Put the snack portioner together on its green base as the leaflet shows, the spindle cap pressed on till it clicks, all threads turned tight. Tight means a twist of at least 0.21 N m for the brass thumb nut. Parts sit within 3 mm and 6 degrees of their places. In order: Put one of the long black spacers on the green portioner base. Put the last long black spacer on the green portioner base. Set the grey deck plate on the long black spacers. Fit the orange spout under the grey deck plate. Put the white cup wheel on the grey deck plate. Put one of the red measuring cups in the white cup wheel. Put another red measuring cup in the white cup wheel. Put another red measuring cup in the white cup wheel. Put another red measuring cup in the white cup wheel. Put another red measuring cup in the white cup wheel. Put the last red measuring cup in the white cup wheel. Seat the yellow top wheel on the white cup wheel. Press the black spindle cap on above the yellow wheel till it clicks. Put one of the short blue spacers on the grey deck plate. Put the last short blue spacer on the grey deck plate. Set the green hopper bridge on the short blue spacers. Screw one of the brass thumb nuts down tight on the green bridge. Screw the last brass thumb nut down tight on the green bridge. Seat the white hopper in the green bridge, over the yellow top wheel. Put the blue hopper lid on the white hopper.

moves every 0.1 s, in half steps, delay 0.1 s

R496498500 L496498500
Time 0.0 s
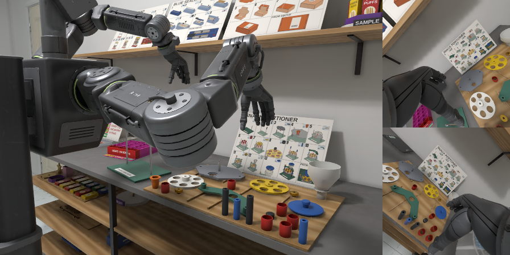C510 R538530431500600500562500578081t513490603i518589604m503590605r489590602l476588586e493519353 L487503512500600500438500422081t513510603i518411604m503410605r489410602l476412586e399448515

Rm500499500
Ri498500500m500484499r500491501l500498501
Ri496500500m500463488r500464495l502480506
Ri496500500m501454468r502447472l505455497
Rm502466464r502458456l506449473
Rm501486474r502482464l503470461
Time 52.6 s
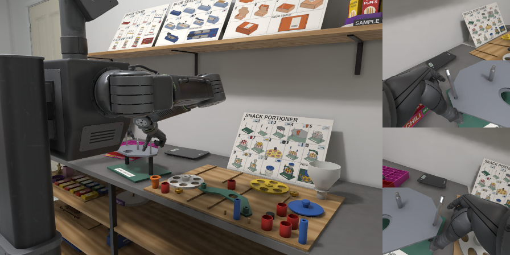C510 R458572540473591533575498566055t512493604i514586605m503536570r491534555l482533550e512510469 L418573586529591469425501434054t513506604i512415605m505464562r492466555l482468550e336512535

Rt500496499i504503499m502545535
Ri501501500m504545520
Rm500530504
Rm499514500
hold
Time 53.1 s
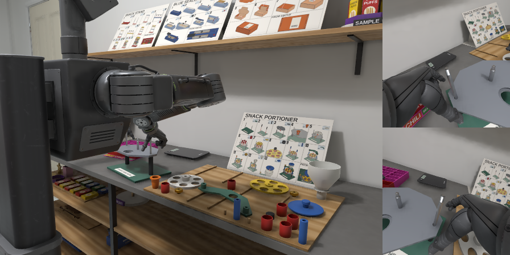C510 R458572540473591533575498566081t512490603i520588605m506588605r491534555l482533550e512510469 L418573586529591469425501434054t513506604i512415605m505464562r492466555l482468550e336512535

R502500492498500498500t500503501i500496501m499495500 L500492498502502500500
R505508474492496492500t500504501i500495501m500495500e500488500 L500472496506504504500e502498502
R508518452483492485500t500504501i500496500m500495500e498482498 L502446496510506508500e494488496
R509526432475488477500t500505500i501500499m500496500e496468502 L504414494516510511500e492484494
R511532418471486473500t500505500i501502498e484454507 L508390492521514513500e494480496
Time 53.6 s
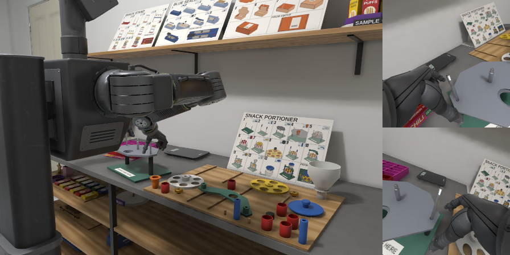C510 R460575534479595525572498569074t512495604i519580607m505583605r491534555l482533550e512507468 L418566586525593473423502436054t513506604i512415605m505464562r492466555l482468550e335510534

R512536411469486469500i501503498e477446513 L510374490523516517500e502480500
R512538411469486469500i500503498e473454513 L513370485525516517500e506476506
R512540411471488473500i500503498e480476511 L523370479525516519500
R513544415475490479500t500503500i500507498m500498500e486496509 L533376471525518517500
R511544429t500509501i500504499m500495500r500500499l500501499 L550390460523518517500
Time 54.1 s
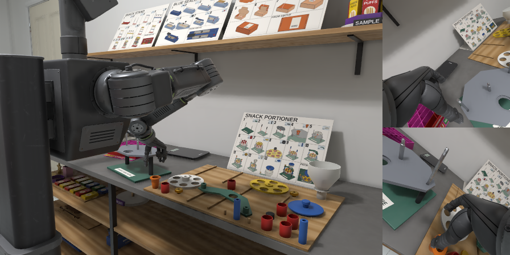C510 R463584515497600503565499576069t512499604i520580607m505580605r491534555l482533550e508500470 L421539583510599488416502446054t513506604i512415605m505464562r492466555l482468550e336505534

R510542448t500499500i500503498m500501500r500500501l500500501 L560410452521516517500
R505528470i500501499m500502500r500500501l500500501 L556432454517512513500
Ri500502499 L545452464512510510500
Ri501503498 L525472477508506506500
Ri501504498
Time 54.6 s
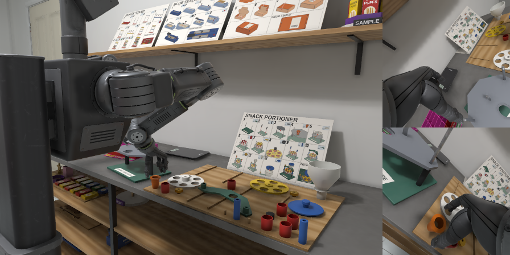C510 R464590508499600500564500577069t512498604i520579607m505580605r491534556l482533550e508503471 L432525576500600500411500454054t513506604i512415605m505464562r492466555l482468550e343498539

hold
Rt500506501i500505499m500497500r500500499l500500499
Rt501512501i500502499m500494500r500500497l500500498
Rt501517500i500499500m500492500l501500498
R502510498500500498500t500501499i500500499m500496500r500500501l500500501
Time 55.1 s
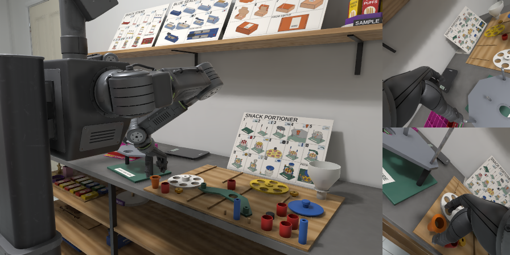C510 R464589508499600500564500577056t513509605i520581607m505575605r491534553l482533549e508503471 L432525576500600500411500454054t513506604i512415605m505464562r492466555l482468550e343498539

R502524500t499500499i500500499m500495500
R502528500t499502500i500500499m500495500l500500501e500536502
R500520498t500504500i500498499m500495500
Rt500504500i500497500m500495500
Rt500503500i500496500m500495500
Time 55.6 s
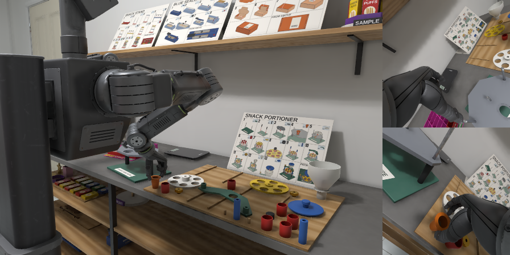C510 R464594509500600500564500577048t513512605i520578605m505568605r491534555l482533550e508507471 L432525576500600500411500454054t513506604i512415605m505464562r492466555l482468550e343498539

Rt500503500i500495500m500495500
Rt500503500m500495500
Rt500498500i500496500m501500500
Ri500495500m500501500
Rt500499500i500495500
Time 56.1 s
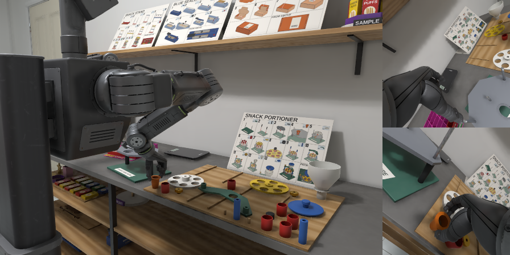C510 R464594509500600500564500577043t512512605i520571605m506565605r491534555l482533550e508507471 L432525576500600500411500454054t513506604i512415605m505464562r492466555l482468550e343498539

Ri500495500
Ri500495500
Ri500495500
Ri500495500
Ri500495500
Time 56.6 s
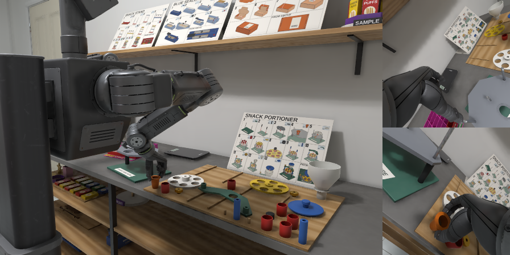C510 R464594509500600500564500577040t512512605i520564605m505565606r491534555l482533550e508507471 L432525576500600500411500454054t513506604i512415605m505464562r492466555l482468550e343498539

Ri500495500
Rt500504499i500499499m500498499
Rt501508499i500498499m500496499r500500498l500500498
Rl501500498
Ri499496500r500500498l501500498
